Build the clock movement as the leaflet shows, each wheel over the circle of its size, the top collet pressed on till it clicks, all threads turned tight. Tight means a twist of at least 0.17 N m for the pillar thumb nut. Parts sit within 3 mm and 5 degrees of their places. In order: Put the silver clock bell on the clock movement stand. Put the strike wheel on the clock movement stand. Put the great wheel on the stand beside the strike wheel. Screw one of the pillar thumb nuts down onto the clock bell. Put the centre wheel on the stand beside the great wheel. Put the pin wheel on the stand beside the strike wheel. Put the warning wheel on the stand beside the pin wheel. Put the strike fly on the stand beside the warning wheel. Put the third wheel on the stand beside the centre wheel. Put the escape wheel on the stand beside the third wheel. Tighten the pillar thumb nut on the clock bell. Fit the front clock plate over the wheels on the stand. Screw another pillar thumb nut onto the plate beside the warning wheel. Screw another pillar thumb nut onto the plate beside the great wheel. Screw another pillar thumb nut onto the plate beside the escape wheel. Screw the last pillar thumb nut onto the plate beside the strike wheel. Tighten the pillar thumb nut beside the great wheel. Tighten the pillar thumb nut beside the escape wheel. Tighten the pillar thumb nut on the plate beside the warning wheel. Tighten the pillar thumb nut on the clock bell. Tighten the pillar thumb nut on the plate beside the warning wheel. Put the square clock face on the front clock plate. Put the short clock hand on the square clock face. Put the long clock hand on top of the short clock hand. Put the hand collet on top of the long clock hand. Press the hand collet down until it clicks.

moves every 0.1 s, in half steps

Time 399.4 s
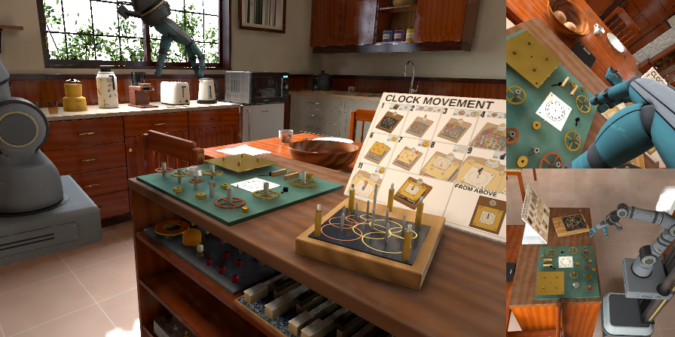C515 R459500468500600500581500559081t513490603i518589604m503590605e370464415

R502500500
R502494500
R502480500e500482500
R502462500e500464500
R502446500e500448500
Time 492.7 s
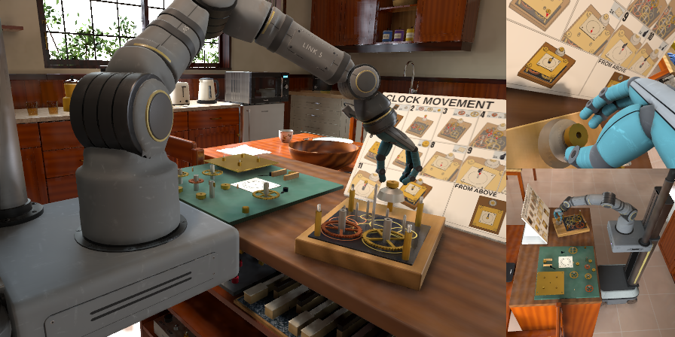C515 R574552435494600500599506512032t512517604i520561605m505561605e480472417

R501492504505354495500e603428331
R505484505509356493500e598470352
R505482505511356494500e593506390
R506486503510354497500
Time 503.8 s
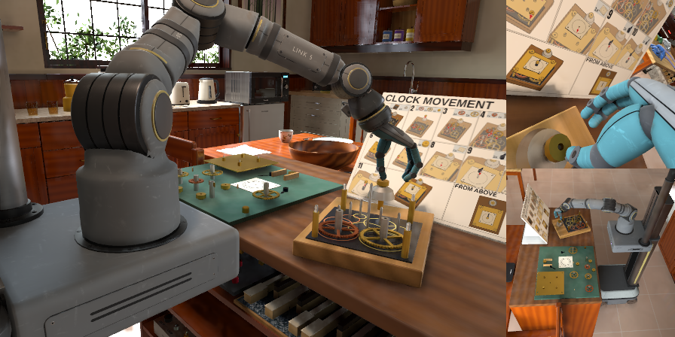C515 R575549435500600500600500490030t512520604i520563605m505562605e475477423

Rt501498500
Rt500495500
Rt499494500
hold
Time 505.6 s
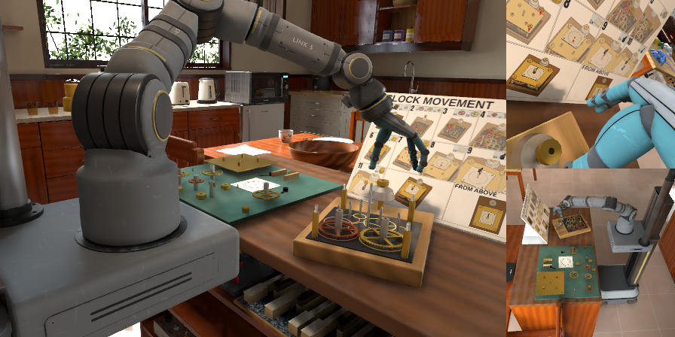C515 R575545435500600500600500496074t513497604i520582606m505585605e475473420

R500502498502420502500t500512500m500489500
R500500500502398500500t500512500i500493499m500488500
R500494500502386498500t500512500i500489500m500488500e584448369
R502490502503378496500t500506500i500488500m500488500
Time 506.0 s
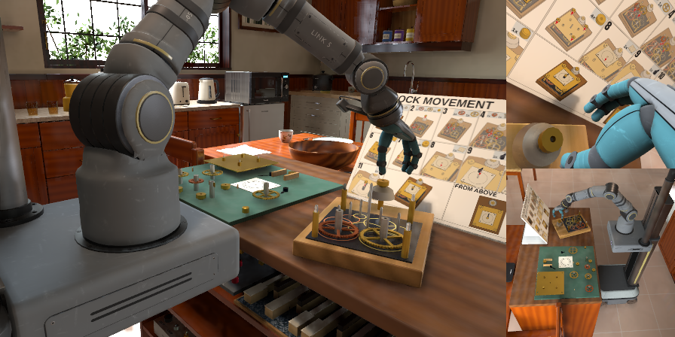C515 R574547435498600499590502543046t513512605i520571605m505570606e486463403

R502488502503376496500t500504500i500495500m500495500
R504492503504374499500t500502500i500495500m500495500
R502496500504374501500t500507499m500497499
R502500500504374501500t500501500i500498500m500498500
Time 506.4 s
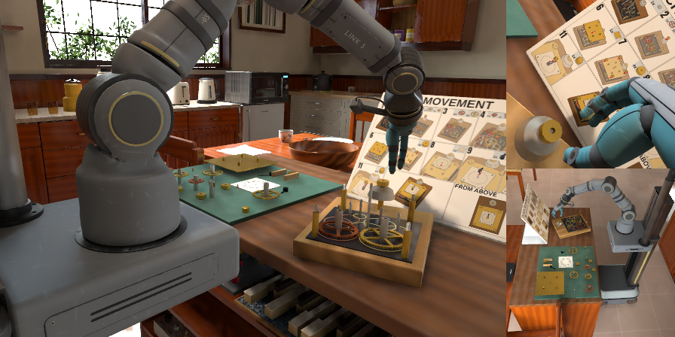C515 R575545435500600499544501590034t513517605i520563605m505563605e498464391

R500504498504374501500t501507499i500496499m500495499
R500506498502380500500t500498500i500499500m500499500
R501506496502388500500
R499506496500410500500m500502500
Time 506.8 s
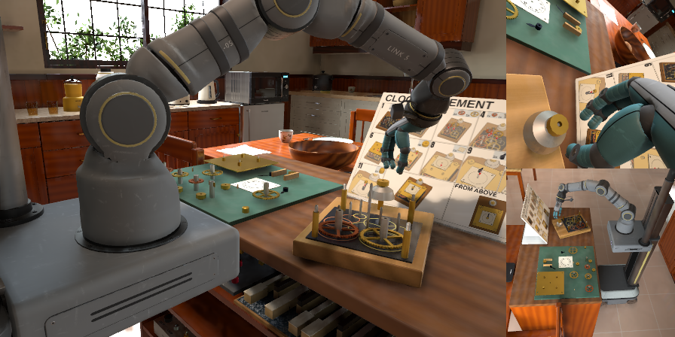C515 R575546435501600500479500598029t513519604i520561605m505560605e511478390

R498504498500432502500i500501500
R498502498500460502500
hold
hold
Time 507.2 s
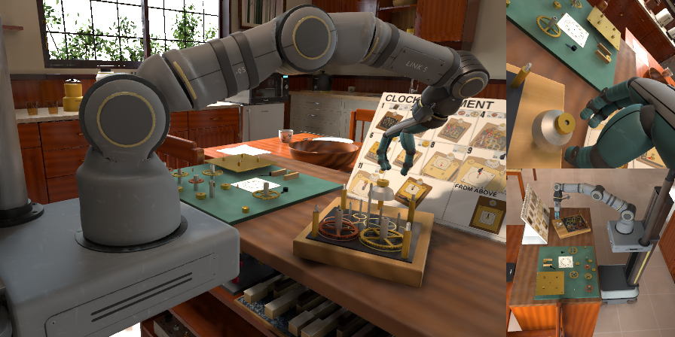C515 R575546435500600500451500587032t513517604i520562605m505562605e516489391

R500500500500498500500
hold
hold
hold
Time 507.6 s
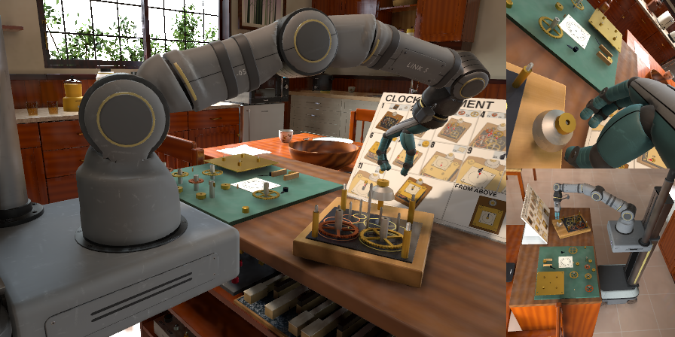C515 R575546435500600500450500587032t513517604i520562605m505562605e517489391

R487504508
R474512514
R471522516
R476532513
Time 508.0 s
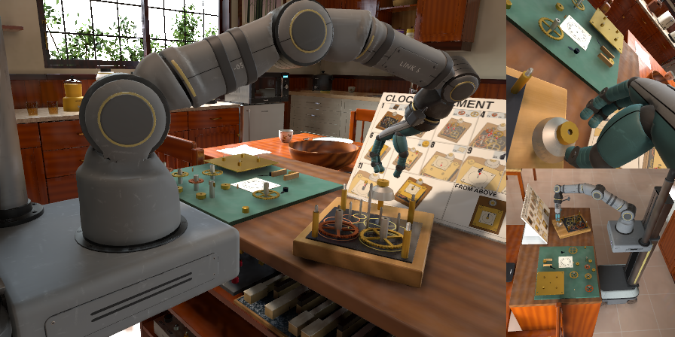C515 R572548437500600500450500587032t513517604i520562605m505562605e515486391

R489536506
R495534503e497506508
R498522500e499506508
R498512500
